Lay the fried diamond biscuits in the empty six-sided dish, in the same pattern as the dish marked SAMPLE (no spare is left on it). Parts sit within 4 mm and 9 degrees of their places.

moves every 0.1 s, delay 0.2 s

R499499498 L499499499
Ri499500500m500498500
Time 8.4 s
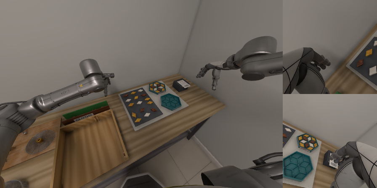C544 R595582362500600500483500599104t509490633i525612635m507613635r489613631e629490263 L445605374500600500517500402104t509510633i525388635m506387635r489387631e380578296

Ri497500500m499479498r500489501
Ri494500500m498453484r499455493
Ri493500500m500443458r499438468
Rm501461455r500450443
Rm502485470r500479452
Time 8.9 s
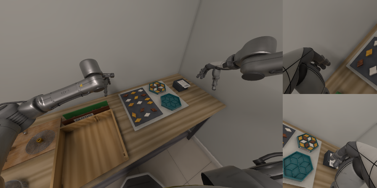C544 R595582362500600500483500599086t509490633i520612635m505573625r488578628e629490263 L445605374500600500517500402104t509510633i525388635m506387635r489387631e380578296

Rm501497488r501496479
Rm500499493r501500493
Rm500500495r501500497
hold
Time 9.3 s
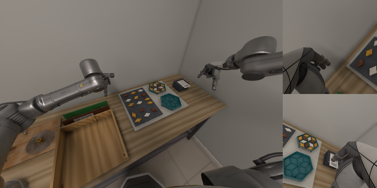C544 R595582362500600500483500599072t509490633i517611635m507547584r488543574e629490263 L445605374500600500517500402104t509510633i525388635m506387635r489387631e380578296

R501501498
R504504498500501500500e509511502
R507508498500502501500e516519502
R509513498500503501500e520525502
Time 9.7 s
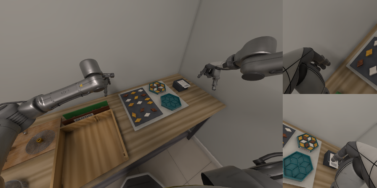C544 R596583362500600500483500599073t509490633i517611635m507547580r489543572e631492263 L445605374500600500517500402104t509510633i525388635m506387635r489387631e380578296

R509518498499503501500e523532504
R508522499499503501500e525540505
R505527500498503501500e527547507
R501532501498503501500e526555510
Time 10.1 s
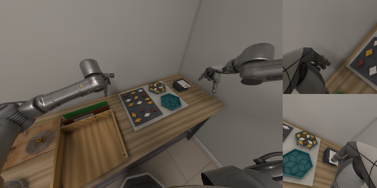C544 R599589362498600498487501599073t509490633i517611635m507547580r489543572e639504263 L445605374500600500517500402104t509510633i525388635m506387635r489387631e380578296

R496535502498503501500
R489538503498503500500e521568516
R481540504498502500500e515572521
R470540506e508574525
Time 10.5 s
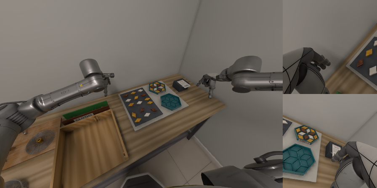C544 R599604363496600495492504600073t509490633i517611635m507547580r489543572e649527268 L444605374500600500517500402104t509510633i525388635m506387635r489387631e380578296

R463539506499500500500e499574529 Le502501501
R455536507499499500500e490571534
R448531507500498500500
R443526506501497499500
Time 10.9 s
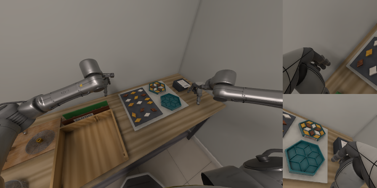C544 R586621366496600493493507599073t509490633i517611635m507547580r489543572e649557280 L444605374500600500517500402104t509510633i525388635m506387635r489387631e380578296

R441521504501497499500
R439515503502497499500
R440509501502497499500
R443505499503496499500e460538531
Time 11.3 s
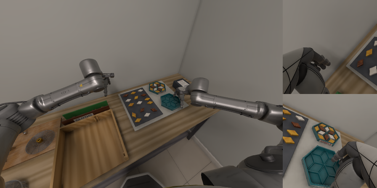C544 R563632369497600493489507599073t509490633i517610635m507547580r489543572e637581295 L445605374500600500517500402104t509510633i525388635m506387635r489387631e380578296

R448502497503496499500e462533526
R453499496503497499500e464526523 L500499498
R461497496503498499500e469519519 L500499498
R470496496503498500500
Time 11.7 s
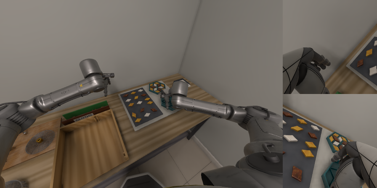C544 R540634369499600497484503599073t509490633i517610635m507547580r489543572e622595306 L445605373500600500517500402104t509510633i525388635m506387635r489387631e380578296

R479497496
R488498497501499500500
hold
hold
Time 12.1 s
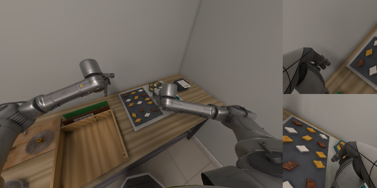C544 R528633368500600500482500598073t509490633i517610635m507547580r489543572e615599311 L445605373500600500517500402104t509510633i525388635m506387635r489387631e380578296

hold
R500499499
hold
R499498498
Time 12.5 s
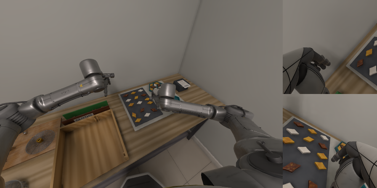C544 R527633368500600500481500598073t509490633i517610635m507547580r489543572e614599311 L445605373500600500517500402104t509510633i525388635m506387635r489387631e380578296

hold
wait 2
R500506499t501505501i500497501
R501514499t501509501i499493501
R501523498t502511500i500490500
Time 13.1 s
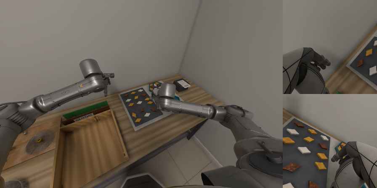C544 R527633368500600500481500598072t509490633i517610635m507547580r489543572e614599311 L445605373500600500517500402104t509510633i525388635m506387635r489387631e380578296

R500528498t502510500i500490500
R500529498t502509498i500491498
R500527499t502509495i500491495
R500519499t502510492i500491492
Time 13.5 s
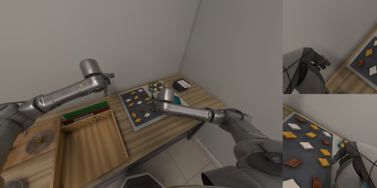C544 R527644367500600500481500598052t511504634i516598636m507547580r489543572e614605307 L445605373500600500517500402104t509510633i525388635m506387635r489387631e380578296

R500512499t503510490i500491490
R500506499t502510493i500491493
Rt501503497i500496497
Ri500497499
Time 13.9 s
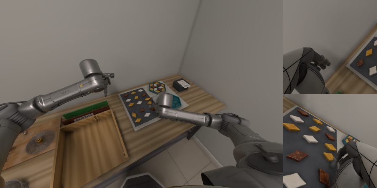C544 R527652368500600500481500598031t514518624i516584625m507547580r489543572e613608304 L445605373500600500517500402104t509510633i525388635m506387635r489387631e380578296

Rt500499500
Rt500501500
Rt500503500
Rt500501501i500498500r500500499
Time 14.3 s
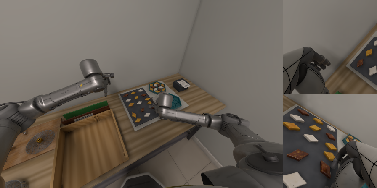C544 R527652367500600500481500598028t514519622i517580623m507547580r489543572e613608304 L445605373500600500517500402104t509510633i525388635m506387635r489387631e380578296

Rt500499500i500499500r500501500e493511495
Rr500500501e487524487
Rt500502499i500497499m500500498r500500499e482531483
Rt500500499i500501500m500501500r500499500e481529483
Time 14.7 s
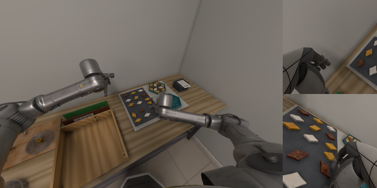C544 R527652367500600500481500598026t515520623i517578623m507547580r489544571e611613301 L445605373500600500517500402104t509510633i525388635m506387635r489387631e380578296

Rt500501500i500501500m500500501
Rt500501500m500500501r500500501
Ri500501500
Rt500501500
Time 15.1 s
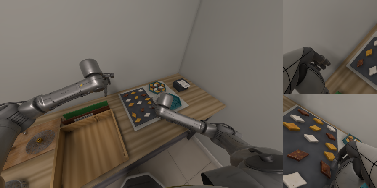C544 R528652368500600500481500598026t515521622i517578623m507547580r489543571e607620297 L445605373500600500517500402104t509510633i525388635m506387635r489387631e380578296

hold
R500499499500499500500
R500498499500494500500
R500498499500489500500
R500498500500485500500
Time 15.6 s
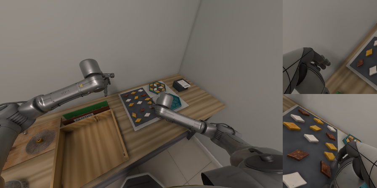C544 R528652367500600500478500597025t515522622i517579623m507547580r489543572e608619297 L445605373500600500517500402104t509510633i525388635m506387635r489387631e380578296

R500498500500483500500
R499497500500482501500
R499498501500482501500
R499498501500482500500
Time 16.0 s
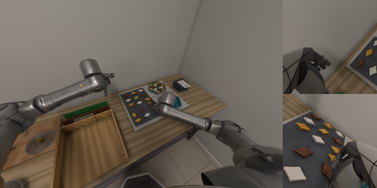C544 R527651368500600500455500589025t515522622i517579623m507547580r489543572e613614298 L445605373500600500517500402104t509510633i525388635m506387635r489387631e380578296

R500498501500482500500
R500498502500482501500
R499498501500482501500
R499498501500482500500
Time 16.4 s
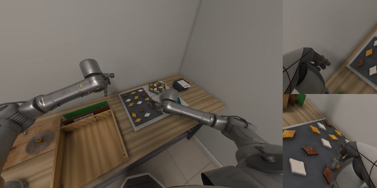C544 R527651369500600500433500574025t515522622i517579623m507547580r489543572e618606301 L445605373500600500517500402104t509510633i525388635m506387635r489387631e380578296

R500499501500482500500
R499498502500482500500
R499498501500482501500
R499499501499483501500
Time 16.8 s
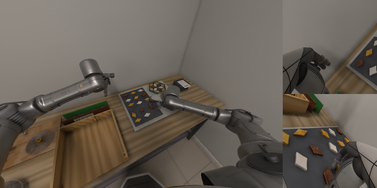C544 R527651370500600500415500553025t515522622i517579623m507547580r489543572e620598306 L445605373500600500517500402104t509510633i525388635m506387635r489387631e380578296

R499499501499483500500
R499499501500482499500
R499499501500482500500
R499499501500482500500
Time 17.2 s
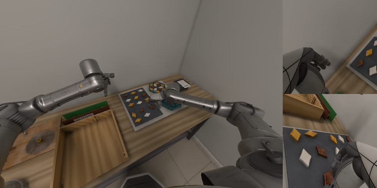C544 R526651371500600500404500529025t515522622i517579623m507547580r489543572e619591311 L445605373500600500517500402104t509510633i525388635m506387635r489387631e380578296

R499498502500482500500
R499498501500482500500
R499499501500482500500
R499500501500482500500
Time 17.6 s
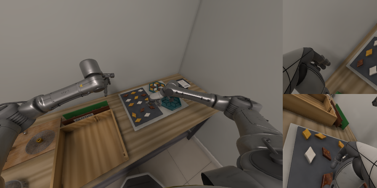C544 R526651371500600500400500503025t515522622i517579623m507547580r489543572e616587316 L445605373500600500517500402104t509510633i525388635m506387635r489387631e380578296

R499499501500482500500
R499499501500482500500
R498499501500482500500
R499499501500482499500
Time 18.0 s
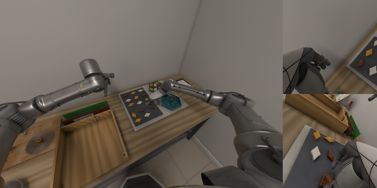C544 R526651372499600500403499476025t515522622i517579623m507547580r489543572e611587321 L445605373500600500517500402104t509510633i525388635m506387635r489387631e380578296

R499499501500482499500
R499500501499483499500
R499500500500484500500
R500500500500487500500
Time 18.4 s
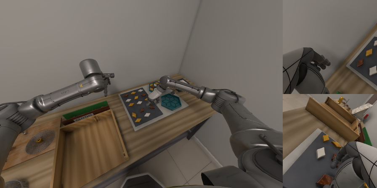C544 R525651373500600500413500451025t515522622i517579623m507547580r489543572e604586325 L445605373500600500517500402104t509510633i525388635m506387635r489387631e380578296

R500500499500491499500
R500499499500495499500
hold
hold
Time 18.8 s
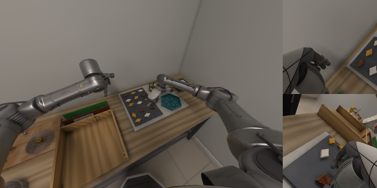C544 R525652373500600500421500439025t515522622i517579623m507547580r489543572e600586327 L445605373500600500517500402104t509510633i525388635m506387635r489387631e380578295

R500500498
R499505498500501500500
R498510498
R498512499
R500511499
